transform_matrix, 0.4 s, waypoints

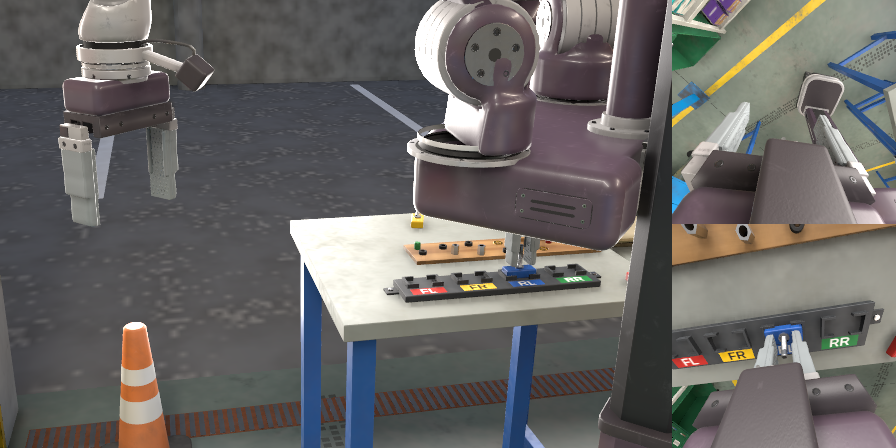R 158 -319 49, 0 -1 -100, -68 -73 1, 24. L 323 432 320, 0 0 -100, 0 -100 0, 94. Base. Camera -262 970 562, 50 -80 -33, -85 -53 1
right matrix: 0.729 -0.684 0.003 0.158 -0.684 -0.729 -0.012 -0.319 0.010 0.007 -1.000 0.049; gripper: 0.024
left matrix: 1.000 0.000 -0.002 0.323 0.000 -1.000 0.000 0.432 -0.002 0.000 -1.000 0.320; gripper: 0.094
base: 0.000 0.000 0.000

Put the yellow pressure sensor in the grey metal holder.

right matrix: 0.764 -0.645 0.002 0.167 -0.645 -0.764 -0.012 -0.327 0.009 0.008 -1.000 0.072
